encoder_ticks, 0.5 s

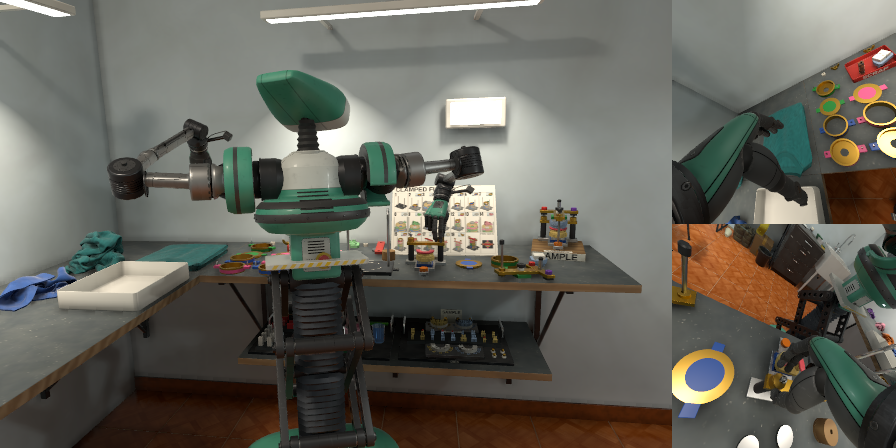R joints -38 97 26 84 117 -104 -148, 315 -503 109, 1 0 -100, -81 58 0, 34, tips 15 23 124, 24 71 125, 6 71 125, -10 40 66, -21 39 60. L joints 83 94 -47 130 87 -83 37, 398 333 335, 0 1 -100, -100 -1 0, 96, tips 15 12 123, 21 -106 124, 4 -106 125, -13 -107 122, -28 -104 102. Torso joints 260. Base. Camera -1461 140 523, 97 -14 -19, -15 -99 -3
1620,3151,2349,3007,3381,862,369,34,15,23,124,24,71,125,6,71,125,-10,40,66,-21,39,60,2997,3121,1509,3521,3042,1102,2466,96,15,12,123,21,-106,124,4,-106,125,-13,-107,122,-28,-104,102,260,0,0,2048

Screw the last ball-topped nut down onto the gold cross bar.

1581,3166,2376,3016,3359,860,322,33,15,24,124,24,69,125,6,70,125,-10,41,65,-21,39,59,2996,3121,1508,3521,3042,1103,2465,96,15,12,123,21,-106,124,4,-106,125,-13,-107,122,-28,-104,102,261,0,0,2048
